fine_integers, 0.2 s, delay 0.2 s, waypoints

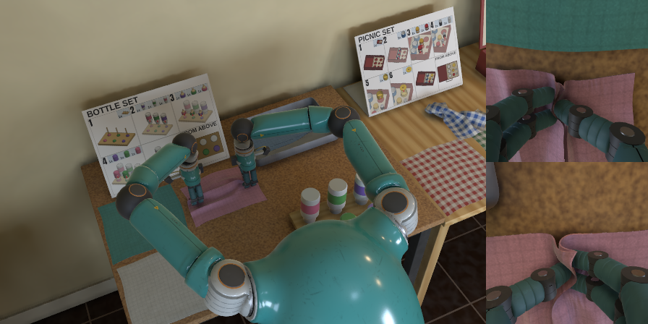R 562 -31 16, 0 -1 -100, -100 5 0, 0, tips 0 -5 140, 12 7 144, -12 5 145. L 586 146 16, -1 0 -100, 100 -9 -1, 0, tips 0 -3 141, 12 -18 145, -12 -16 145. Base. Camera -560 433 1405, 63 -26 -73, -43 -90 -6
56207,-3139,1569,21603,-22729,81,0,0,-477,14041,1152,683,14371,-1151,538,14467,58601,14643,1572,-23125,-21179,100,0,0,-274,14144,1152,-1803,14484,-1151,-1612,14503,0,0,0

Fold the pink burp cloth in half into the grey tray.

56331,-3295,1516,21552,-22718,11,0,0,1510,12822,1151,-983,13530,-1152,-1629,13322,58711,14682,1477,-23015,-21147,224,0,0,-2489,12471,1152,443,13580,-1151,612,13535,8,-33,-1
